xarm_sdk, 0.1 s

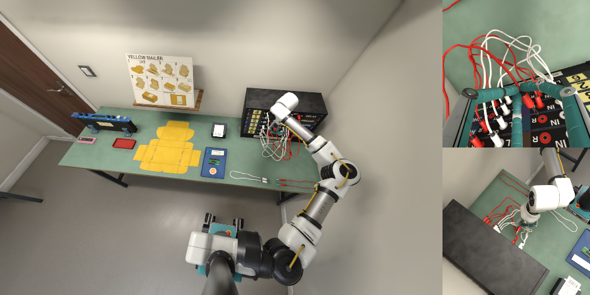R 701 -264 1072, 14 -15 -98, 74 67 0, 0, tips 0 -1 199, 10 7 199, -4 4 201. Base. Camera 79 3 1859, 50 8 -86, 16 -99 0
arm.set_servo_cartesian([701.0, -263.9, 1071.8, 179.7, 12.2, 132.0])
arm.set_gripper_position(0)
arm.move_thumb(0.0, -0.9, 199.2)
arm.move_index(9.9, 7.4, 198.9)
arm.move_middle(-4.1, 4.1, 201.0)
base.move(0.0, 0.0, 0.0)

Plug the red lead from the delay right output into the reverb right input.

arm.set_servo_cartesian([724.3, -251.8, 1043.5, 176.6, 13.7, 119.8])
arm.set_gripper_position(206)
arm.move_thumb(0.0, 24.9, 186.5)
arm.move_index(-19.9, -11.5, 183.1)
arm.move_middle(30.0, -17.9, 180.1)
base.move(0.1, -0.1, 0.0)
